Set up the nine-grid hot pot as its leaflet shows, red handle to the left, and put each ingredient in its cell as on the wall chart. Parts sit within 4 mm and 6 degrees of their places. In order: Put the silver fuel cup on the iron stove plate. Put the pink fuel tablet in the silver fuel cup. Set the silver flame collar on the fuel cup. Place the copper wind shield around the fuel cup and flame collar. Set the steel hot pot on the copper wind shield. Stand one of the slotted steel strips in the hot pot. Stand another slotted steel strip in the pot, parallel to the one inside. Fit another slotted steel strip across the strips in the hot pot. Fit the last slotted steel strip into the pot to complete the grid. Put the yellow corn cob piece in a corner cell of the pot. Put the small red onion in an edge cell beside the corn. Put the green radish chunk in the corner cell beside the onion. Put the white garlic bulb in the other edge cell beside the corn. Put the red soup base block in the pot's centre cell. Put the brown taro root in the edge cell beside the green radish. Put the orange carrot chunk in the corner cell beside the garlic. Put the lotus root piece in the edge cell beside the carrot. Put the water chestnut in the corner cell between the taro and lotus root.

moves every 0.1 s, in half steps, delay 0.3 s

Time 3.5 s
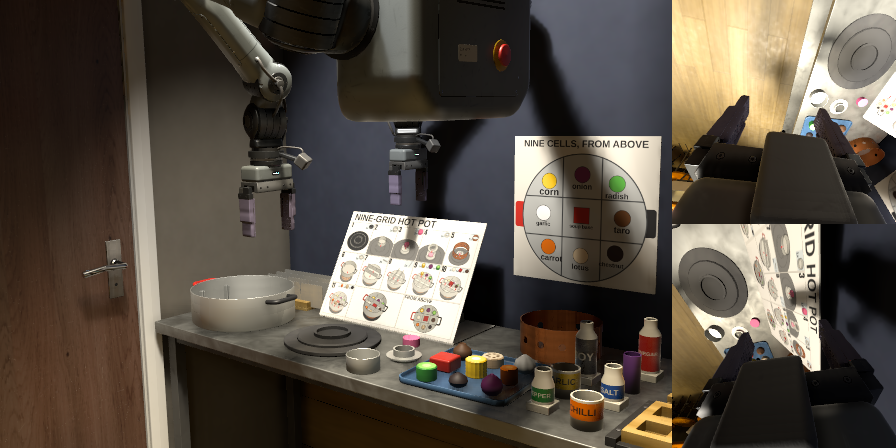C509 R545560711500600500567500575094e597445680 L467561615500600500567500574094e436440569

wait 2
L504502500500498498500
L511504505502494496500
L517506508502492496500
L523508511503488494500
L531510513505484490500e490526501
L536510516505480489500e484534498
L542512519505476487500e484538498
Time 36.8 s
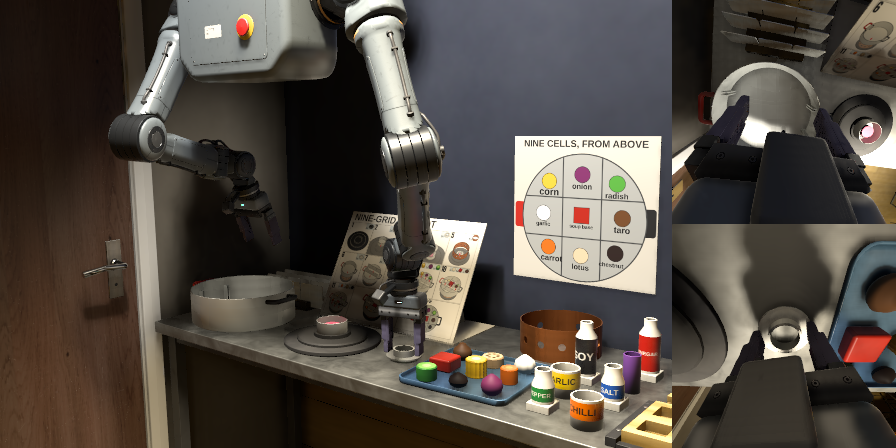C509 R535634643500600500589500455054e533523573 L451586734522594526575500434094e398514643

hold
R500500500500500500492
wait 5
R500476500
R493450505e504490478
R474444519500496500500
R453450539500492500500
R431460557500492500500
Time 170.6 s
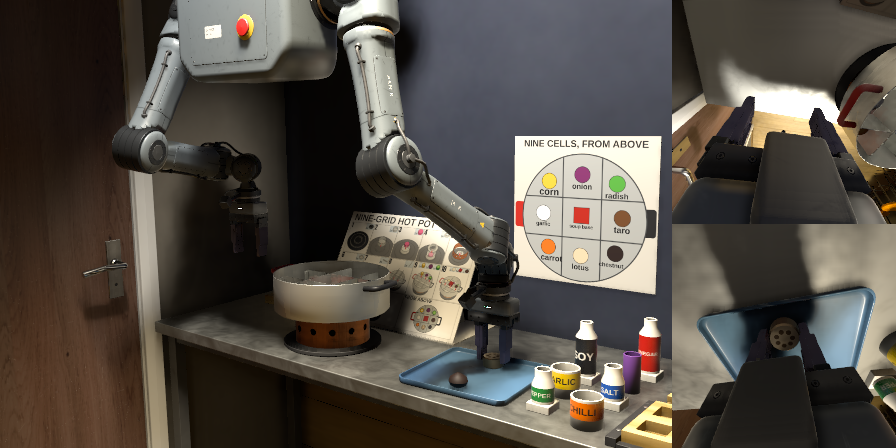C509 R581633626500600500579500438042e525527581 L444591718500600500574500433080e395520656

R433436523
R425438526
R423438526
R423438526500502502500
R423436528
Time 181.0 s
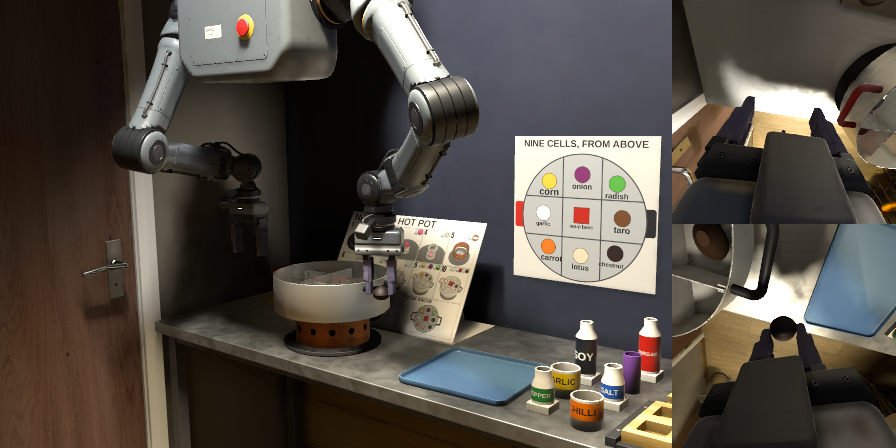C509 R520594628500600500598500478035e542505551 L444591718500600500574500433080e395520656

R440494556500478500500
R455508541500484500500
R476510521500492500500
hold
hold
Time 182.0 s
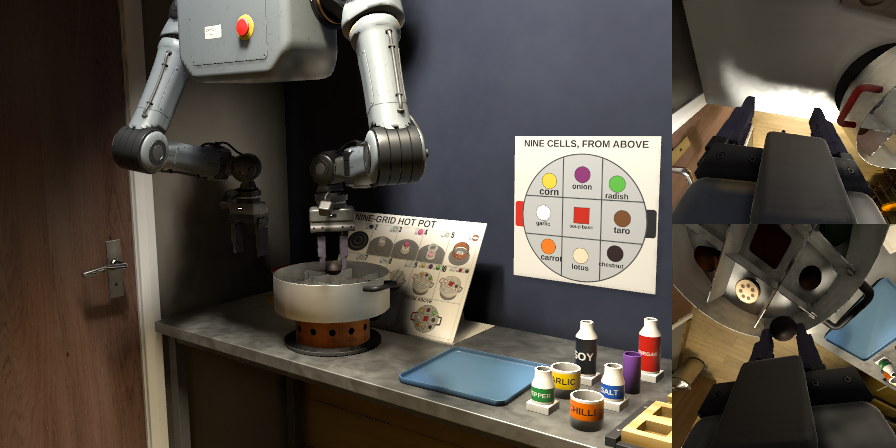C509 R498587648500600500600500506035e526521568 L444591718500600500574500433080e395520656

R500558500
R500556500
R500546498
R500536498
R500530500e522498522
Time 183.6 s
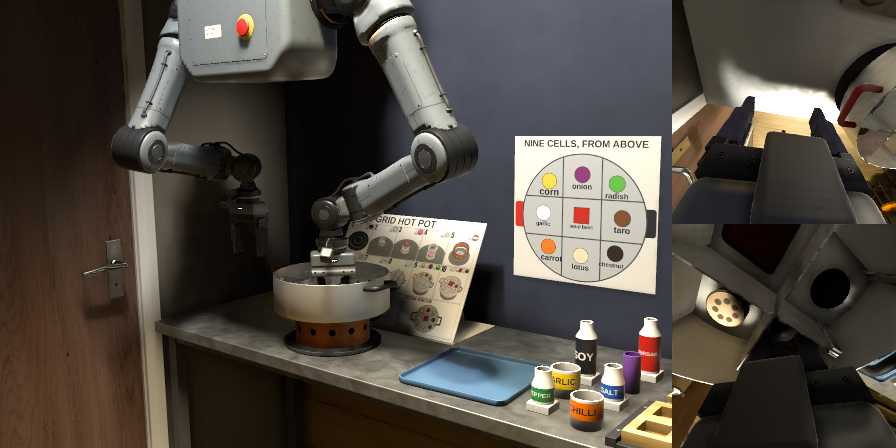C509 R498611647500600500600500506038e550522585 L444591718500600500574500433080e395520656

R500414500500502500500
R510414499500506500500
R523426496500512500540
R537450492500522498540
R549472491500532498540
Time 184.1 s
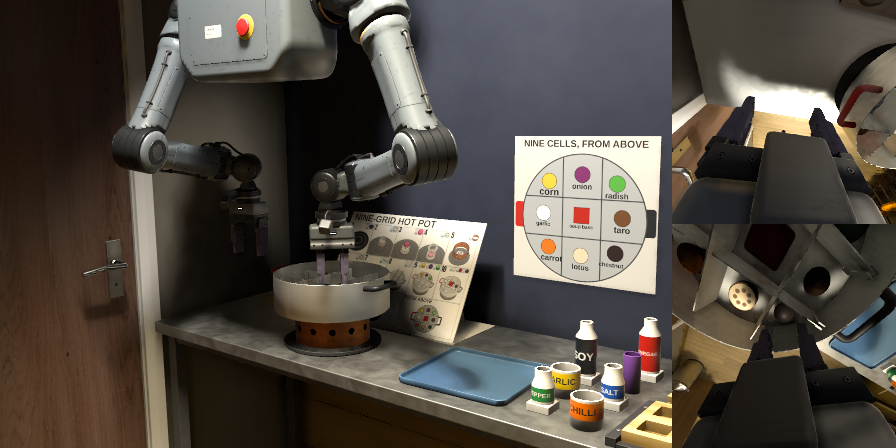C509 R498594648500600500600500505038e539522575 L444591718500600500574500433080e395520656

R557488492502536498537
R553494492502534498500
R555496492500534498500
R553496492500536498500
R553496492502536498500e446494500
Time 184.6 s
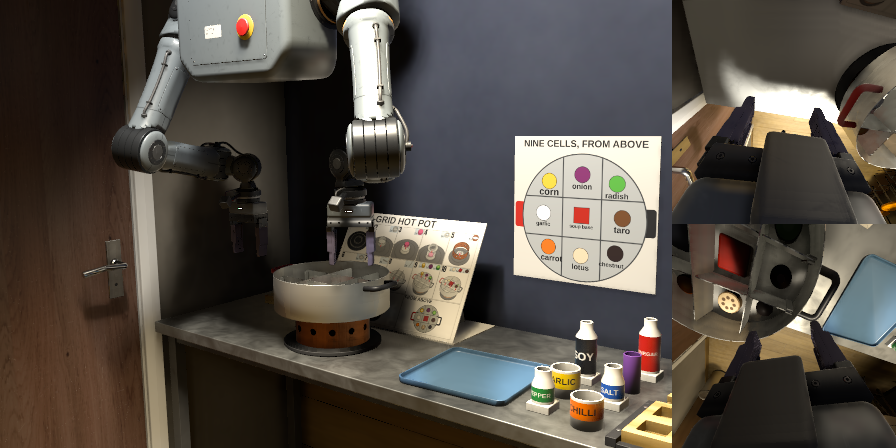C509 R510584646500600501598500480079e518518561 L444591718500600500574500433080e395520656

R557496492502534498500e439498509
R553496492502534498500e438496517
R551496492502532498500e441498522
R545496493500528498500e453500525
R533498494500522498500
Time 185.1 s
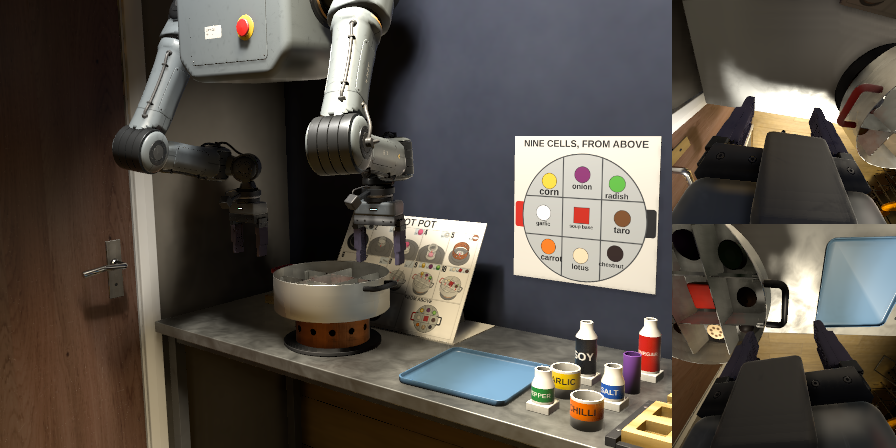C509 R525583643501600502586500449080e502516560 L444591718500600500574500433080e395520656

R518498498500512498500
hold
R502498500500500500500
hold
hold
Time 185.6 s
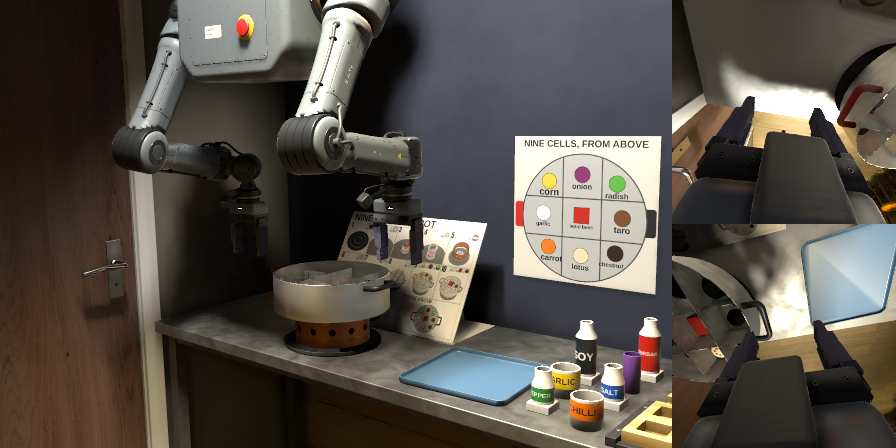C509 R533583642503600503574500433080e491516565 L444591718500600500574500433080e395520656

hold
hold
hold
hold
hold
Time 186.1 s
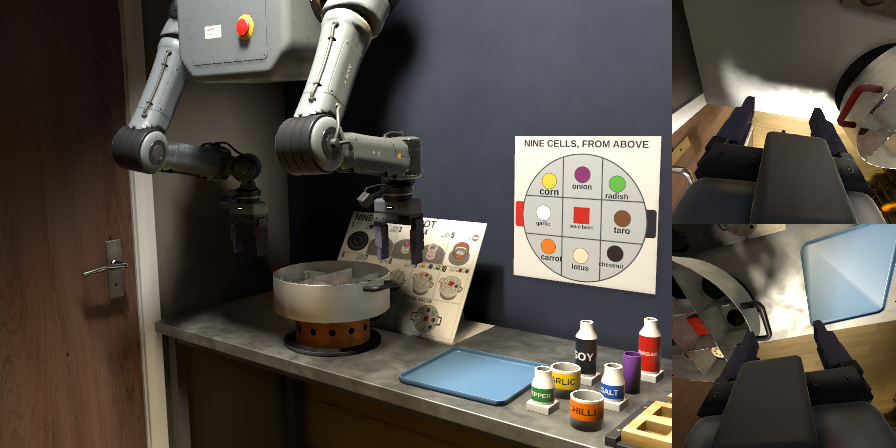C509 R534582642503600503574500433080e490516566 L444591718500600500574500433080e395520656

hold
hold
hold
hold
hold
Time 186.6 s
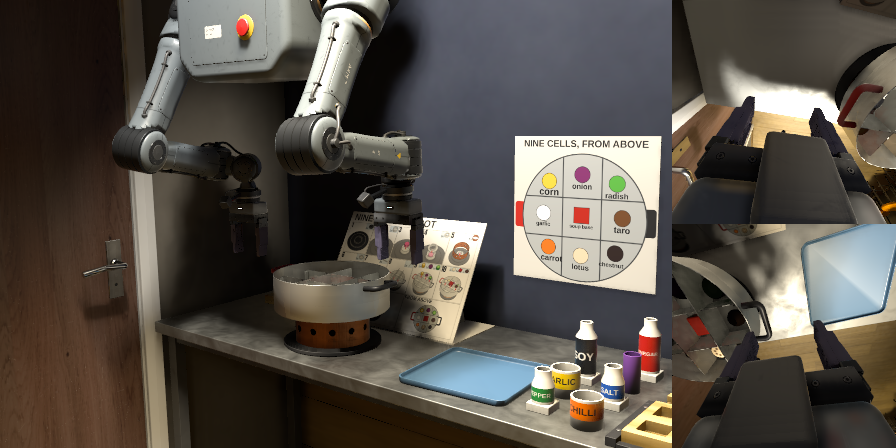C509 R534582642503600503574500433080e490516566 L444591718500600500574500433080e395520656

hold
hold
hold
hold
hold
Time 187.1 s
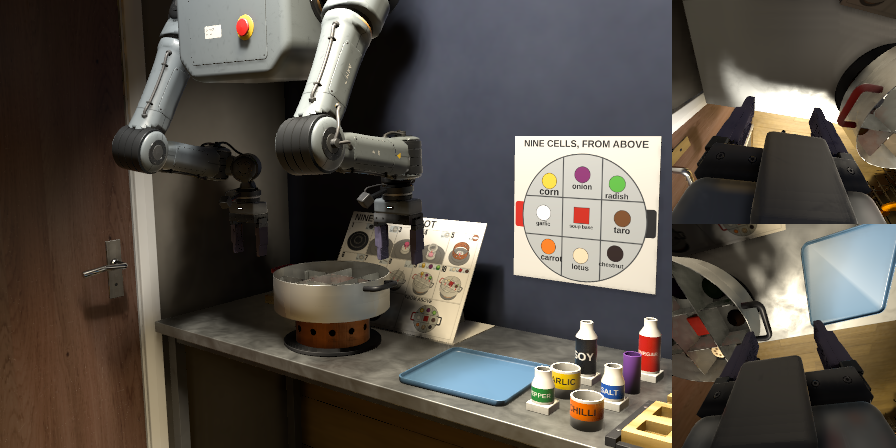C509 R534582642503600503574500433080e490516566 L444591718500600500574500433080e395520656

done
